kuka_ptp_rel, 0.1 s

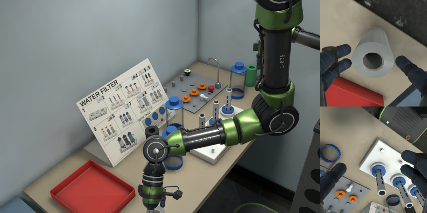R joints -3 -39 136 -31 -76 -123, 259 -260 1041, -2 3 -100, -63 78 4, 79, tips 0 -49 146, 12 47 147, -12 47 147. L joints 47 -15 99 -36 -72 -104, 242 476 903, 3 -4 -100, -43 90 -5, 64, tips 0 41 146, 12 -40 147, -12 -40 147. Torso joints 833. Base. Camera -190 897 1774, 53 -59 -60, -77 -63 -6

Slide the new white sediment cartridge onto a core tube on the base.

R: GRIP(80.0)
L: PTP_REL {A1 -0.05, A2 0.04, A3 -0.28, A4 -0.06, A5 0.16, A6 0.19}
L: GRIP(54.9)
L: SET_thumb({thumb_x 0.0, thumb_y -1.1, thumb_z 0.0})
L: SET_index({index_x 0.0, index_y 1.3, index_z 0.0})
L: SET_middle({middle_x 0.0, middle_y 1.3, middle_z 0.0})
